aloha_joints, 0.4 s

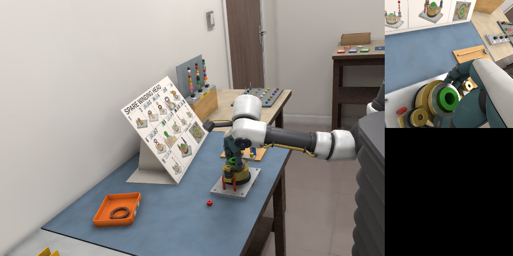R joints 6 5 99 -29 -91 66, 419 -354 75, 0 1 -100, 34 -94 0, 53, tips 14 13 124, 24 81 125, 6 81 125, -10 42 57, -22 41 51. Torso joints 440. Base. Camera 343 560 567, 19 -91 -37, -98 -15 -13
[0.110, 0.088, 1.725, -0.511, -1.583, 1.150, 0.56, 0.014, 0.013, 0.124, 0.024, 0.081, 0.125, 0.006, 0.081, 0.125, -0.010, 0.042, 0.057, -0.022, 0.041, 0.051, 0.440, 0.000, 0.000, 0.000]

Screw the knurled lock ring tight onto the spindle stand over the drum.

[0.122, 0.079, 1.712, -0.532, -1.600, 1.173, 0.68, 0.015, 0.005, 0.124, 0.024, 0.088, 0.126, 0.006, 0.088, 0.126, -0.009, 0.041, 0.058, -0.021, 0.041, 0.052, 0.440, 0.000, 0.000, 0.000]
